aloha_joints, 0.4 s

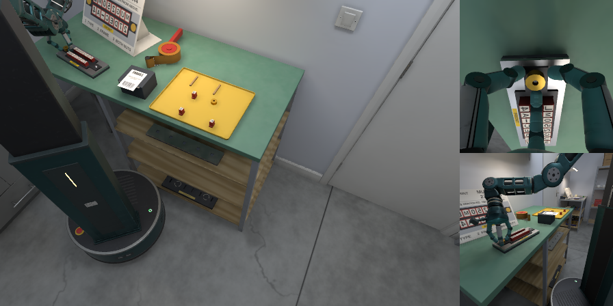R joints 12 35 54 39 -99 77, 552 -29 940, 1 0 -100, 7 -100 0, 36, tips 0 -26 153, 23 13 152, -22 13 152. Torso joints 836. Base. Camera -836 -337 1836, 52 -22 -82, -33 -94 5
[0.206, 0.611, 0.942, 0.674, -1.730, 1.339, 0.24, 0.000, -0.026, 0.153, 0.023, 0.013, 0.152, -0.022, 0.013, 0.152, 0.836, 0.000, 0.000, 0.000]

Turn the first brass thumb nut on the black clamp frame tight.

[0.160, 0.844, 0.479, 0.458, -1.856, 0.734, 0.25, 0.000, -0.026, 0.152, 0.023, 0.013, 0.152, -0.024, 0.013, 0.153, 0.836, 0.000, 0.000, 0.000]
